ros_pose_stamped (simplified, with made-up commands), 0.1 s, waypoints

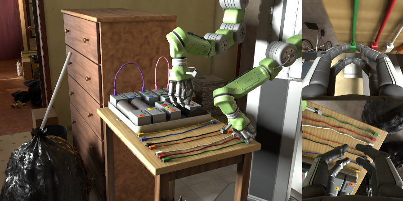R 548 -206 208, 2 12 -99, 99 -17 0, 14, tips 18 -15 147, 18 15 146, -18 15 147, -18 -15 147. L 326 7 25, -50 31 -81, -52 -86 0, 9, tips 18 13 147, 18 -12 146, -18 -6 144, -18 6 144. Base. Camera 1674 410 636, -78 -54 -31, -56 83 0
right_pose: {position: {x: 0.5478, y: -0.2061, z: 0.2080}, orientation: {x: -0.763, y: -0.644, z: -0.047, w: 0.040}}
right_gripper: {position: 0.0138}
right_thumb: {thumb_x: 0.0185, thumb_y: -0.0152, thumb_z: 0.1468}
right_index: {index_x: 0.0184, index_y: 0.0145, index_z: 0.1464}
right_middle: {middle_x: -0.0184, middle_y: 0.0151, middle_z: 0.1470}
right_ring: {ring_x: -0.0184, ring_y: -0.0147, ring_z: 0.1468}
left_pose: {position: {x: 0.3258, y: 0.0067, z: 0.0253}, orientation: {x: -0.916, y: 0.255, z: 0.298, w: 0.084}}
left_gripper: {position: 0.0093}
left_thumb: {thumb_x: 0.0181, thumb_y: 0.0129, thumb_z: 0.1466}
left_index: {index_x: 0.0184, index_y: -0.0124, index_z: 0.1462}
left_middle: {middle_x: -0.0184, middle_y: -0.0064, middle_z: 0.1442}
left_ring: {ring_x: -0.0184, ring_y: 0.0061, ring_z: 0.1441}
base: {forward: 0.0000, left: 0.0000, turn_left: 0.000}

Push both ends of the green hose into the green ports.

right_pose: {position: {x: 0.5519, y: -0.2050, z: 0.2030}, orientation: {x: -0.746, y: -0.664, z: -0.041, w: 0.034}}
right_gripper: {position: 0.0145}
right_thumb: {thumb_x: 0.0185, thumb_y: -0.0153, thumb_z: 0.1468}
right_index: {index_x: 0.0184, index_y: 0.0151, index_z: 0.1468}
right_middle: {middle_x: -0.0184, middle_y: 0.0151, middle_z: 0.1472}
right_ring: {ring_x: -0.0184, ring_y: -0.0148, ring_z: 0.1470}
left_pose: {position: {x: 0.3246, y: 0.0075, z: 0.0333}, orientation: {x: -0.915, y: 0.255, z: 0.300, w: 0.085}}
left_gripper: {position: 0.0000}
left_thumb: {thumb_x: 0.0181, thumb_y: -0.0019, thumb_z: 0.1393}
left_index: {index_x: 0.0184, index_y: 0.0087, index_z: 0.1360}
left_middle: {middle_x: -0.0184, middle_y: 0.0094, middle_z: 0.1362}
left_ring: {ring_x: -0.0184, ring_y: -0.0086, ring_z: 0.1361}
base: {forward: -0.0002, left: -0.0002, turn_left: 0.000}
